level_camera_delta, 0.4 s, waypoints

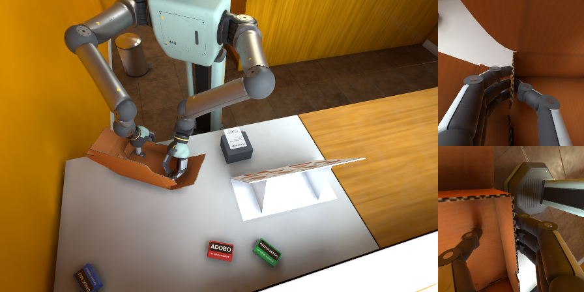R -292 893 621, 11 93 35, 27 -36 89, 38, tips 0 -56 145, 23 -1 140, 0 -1 140, -23 0 139. L -160 874 448, -24 67 -70, -95 0 32, 0, tips 0 9 144, 23 -6 146, 0 -5 146, -23 -5 146. Base. Camera 1713, 3 82 57, 100 -4 0

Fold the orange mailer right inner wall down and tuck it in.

R500505501501500499493t500495500i500487494m500487494r500488496 L500503501495500502500t500472482i500514493m500516493r500518490 B500500500
